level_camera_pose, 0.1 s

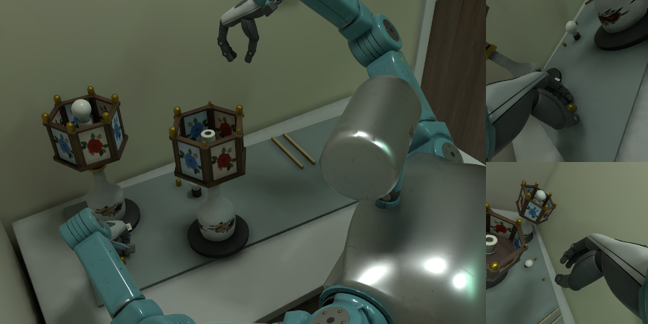R -31 516 1070, 0 100 0, -90 0 44, 24, tips 16 27 124, 24 66 125, 6 67 125. L -323 901 837, 0 100 0, -3 0 -100, 30, tips 15 -24 124, 24 -69 126, 7 -69 125. Base. Camera 927, -3 60 80, 100 5 0
R492629517500600500410500544024t500500500i500500500m500500500 L419725459500600500497500400030t500500500i500500500m500500500 B500500500

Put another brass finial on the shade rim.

R492629517501600500410501544024t500499500 L419725459500600500497500400028t500498501i500503500m500502500
